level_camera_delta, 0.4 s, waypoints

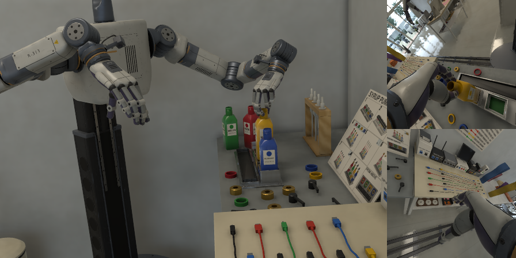R -181 235 1049, 0 100 0, 79 0 -62, 96, tips 15 -12 123, 21 106 124, 4 106 125, -13 107 122, -28 104 102. L 213 365 1520, -3 100 -3, 70 4 71, 21, tips 15 -28 125, 24 -63 126, 6 -64 125, -10 -43 56, -22 -42 51. Base. Camera 587, -2 26 97, 100 9 0

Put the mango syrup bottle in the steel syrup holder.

R500500500499500500500t500500500i500500500m500500500r500500500l500500500 L499509500500502500485t502482495i498510497m500507497r500500500l501500500 B500500500
